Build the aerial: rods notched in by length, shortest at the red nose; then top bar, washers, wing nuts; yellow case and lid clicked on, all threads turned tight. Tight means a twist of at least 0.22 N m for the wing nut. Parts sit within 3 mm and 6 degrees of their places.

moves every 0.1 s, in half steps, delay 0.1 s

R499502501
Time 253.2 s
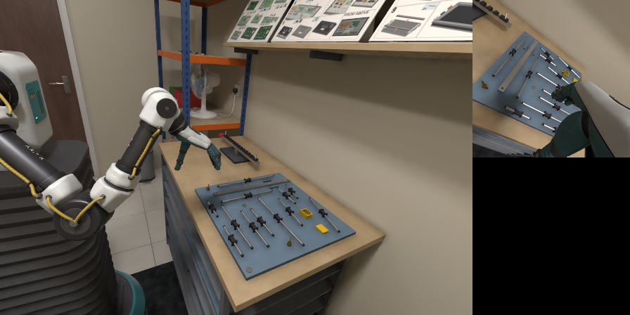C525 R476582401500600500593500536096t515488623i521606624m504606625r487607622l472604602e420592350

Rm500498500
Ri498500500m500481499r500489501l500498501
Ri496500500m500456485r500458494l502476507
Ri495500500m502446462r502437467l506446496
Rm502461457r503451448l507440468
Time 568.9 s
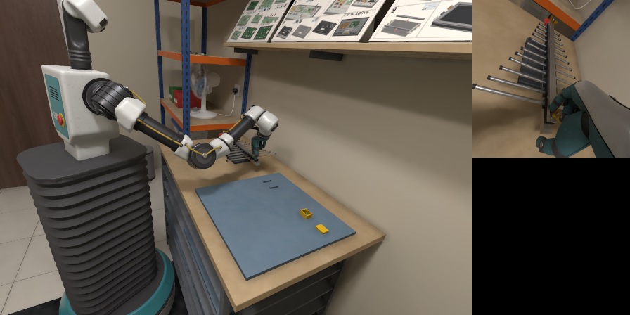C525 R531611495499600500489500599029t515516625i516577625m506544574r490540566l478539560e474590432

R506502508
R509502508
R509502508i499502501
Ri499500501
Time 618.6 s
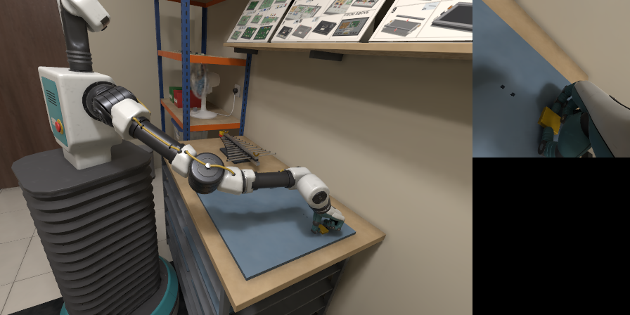C525 R587635395504600492589500546013t518527607i518565608m506543567r491540560l479539554e484580384

hold
hold
R497496503m500501498r499501499l500501498
R497488506
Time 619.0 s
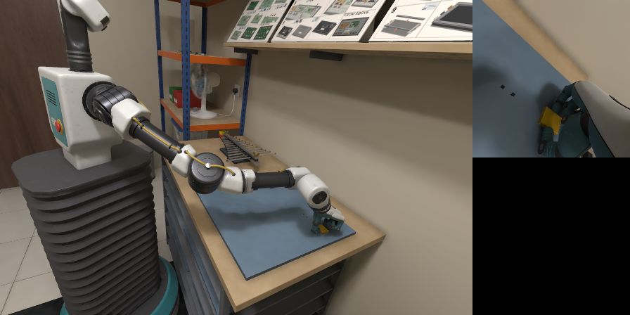C525 R587635395504600492589500546013t518527607i518565608m506543564r491541557l479541552e484580384

R496480507
R493476513m500501499r500502499
R485468527
R479460546500502500500
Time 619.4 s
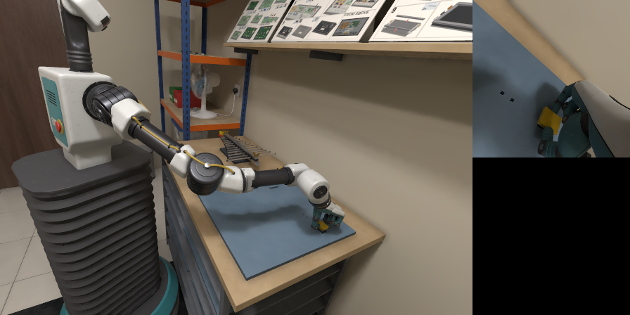C525 R586631397504600492589500546013t518527607i518565608m506545563r490542556l478541551e484579382

R470452568500504500500
R462448585500504500500
R457444593500504500500
R457446596500504500500
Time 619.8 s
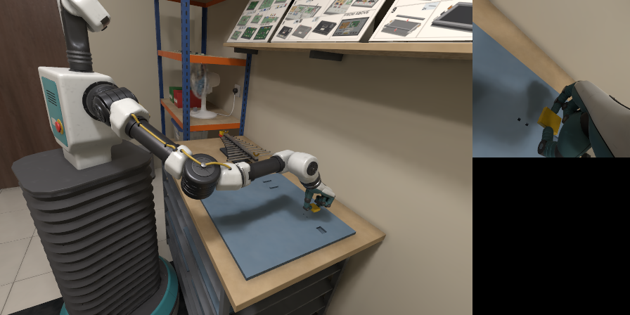C525 R580621411504600492590500544013t518527607i518565608m506545562r490543556l478541551e481577375

R457446596501504501500
R458446598501504501500
R459448593500504500500
R462452588
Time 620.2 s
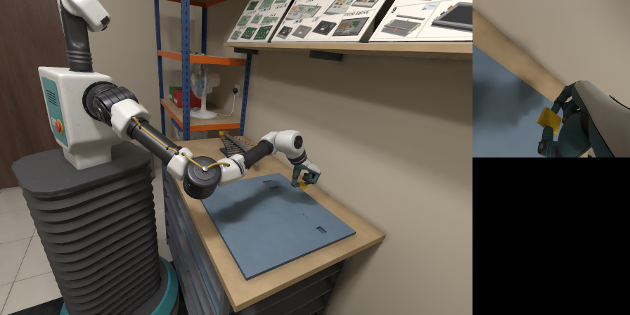C525 R572610430504600492591500541013t518527607i518565609m506545562r490543556l478541551e482581380

R470464568500502500500
R480476545
R488490522
hold
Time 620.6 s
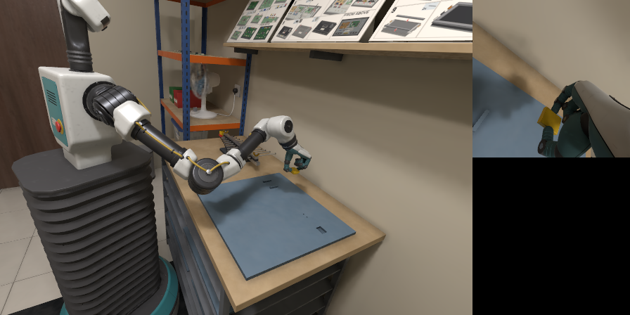C525 R567603443504600492592500540013t518527606i518565609m506545562r490543556l478541551e483588393

R497500500
hold
hold
B502504505
B506514518
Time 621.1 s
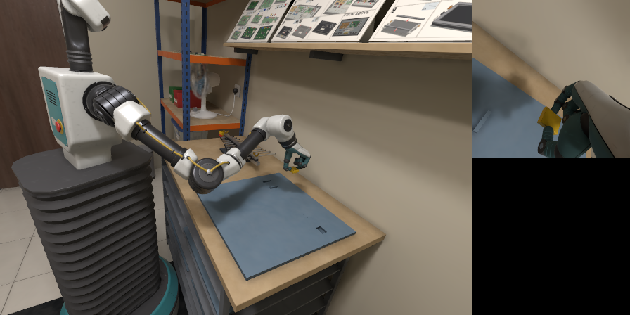C525 R567603443504600492592500540013t518527606i518565609m506545562r490543556l478541551e483588394

B510526533
B512531540
Rt499507497i502489494 B510526533
B506515518
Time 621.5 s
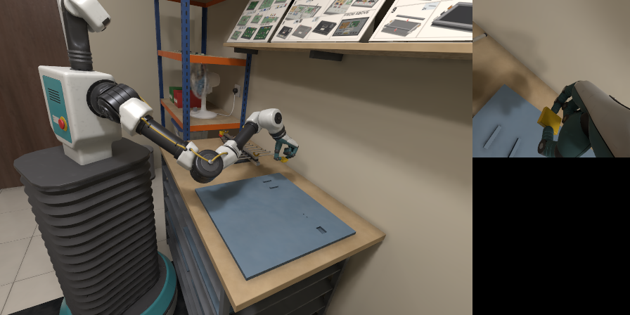C525 R559603470505600492588500548013t518527606i518565609m506545562r490543556l478541551e481588411

B506512516
B510519527
B514528539
B514529538
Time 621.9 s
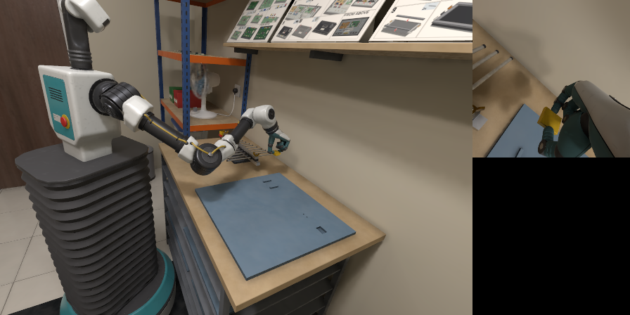C525 R554603488505600493584500554013t518527607i518565608m506545562r490543556l478541551e479588424

B510518524
hold
hold
hold
